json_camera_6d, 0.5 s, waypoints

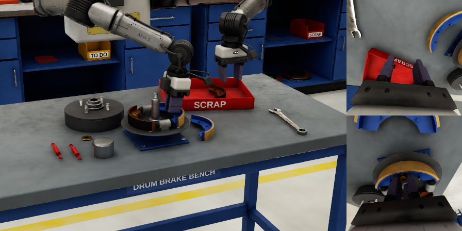R -1 -25 1696, -14 94 30, 40 33 -85, 17. L 187 -129 1802, -1 93 36, -91 14 -39, 46. Base. Camera 682, 1 -93 -36
{"right": {"position": [-0.001, -0.025, 1.696], "rotation": [0.904, -0.002, 0.427, 0.403, 0.334, -0.852], "gripper": 0.017}, "left": {"position": [0.187, -0.129, 1.802], "rotation": [0.409, 0.333, -0.850, -0.913, 0.138, -0.385], "gripper": 0.046}, "base": [0.000, 0.000, 0.000]}

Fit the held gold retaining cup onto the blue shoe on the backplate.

{"right": {"position": [-0.001, -0.030, 1.694], "rotation": [0.905, -0.008, 0.425, 0.403, 0.336, -0.851], "gripper": 0.032}, "left": {"position": [0.187, -0.129, 1.802], "rotation": [0.409, 0.333, -0.850, -0.913, 0.138, -0.385], "gripper": 0.046}, "base": [0.000, 0.000, 0.000]}
